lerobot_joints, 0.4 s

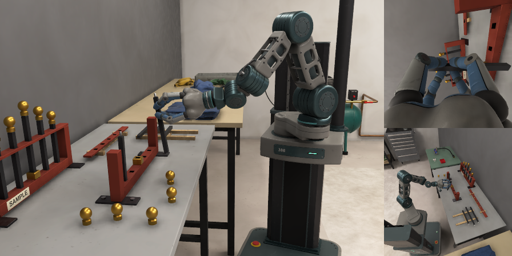R joints -34 76 17 130 43 -33 -91, 433 -386 205, 21 -95 -22, 76 30 -58, 18, tips 0 -18 155, 18 0 157, 0 19 156, -19 0 156. Torso joints 534. Base. Camera 1462 195 452, -88 -40 -26, -40 91 -3
{"j1.pos": -34.0, "j2.pos": 75.9, "j3.pos": 17.0, "j4.pos": 129.7, "j5.pos": 42.6, "j6.pos": -33.1, "j7.pos": -91.1, "grip.pos": 11, "thumb_x.pos": 0.0, "thumb_y.pos": -17.6, "thumb_z.pos": 155.3, "index_x.pos": 17.6, "index_y.pos": 0.0, "index_z.pos": 156.8, "middle_x.pos": 0.0, "middle_y.pos": 19.2, "middle_z.pos": 156.4, "ring_x.pos": -19.0, "ring_y.pos": 0.0, "ring_z.pos": 156.0, "t1.pos": 533.6, "forward.pos": 0.0, "left.pos": 0.0, "turn_left.pos": 0.0}

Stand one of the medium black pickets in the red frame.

{"j1.pos": -36.5, "j2.pos": 65.5, "j3.pos": 33.9, "j4.pos": 114.2, "j5.pos": 60.9, "j6.pos": -35.4, "j7.pos": -86.2, "grip.pos": 2, "thumb_x.pos": 0.5, "thumb_y.pos": 5.8, "thumb_z.pos": 140.9, "index_x.pos": -21.4, "index_y.pos": 2.0, "index_z.pos": 126.8, "middle_x.pos": 2.0, "middle_y.pos": -18.8, "middle_z.pos": 128.4, "ring_x.pos": 18.0, "ring_y.pos": 2.0, "ring_z.pos": 129.0, "t1.pos": 533.7, "forward.pos": 0.0, "left.pos": 0.0, "turn_left.pos": 0.0}
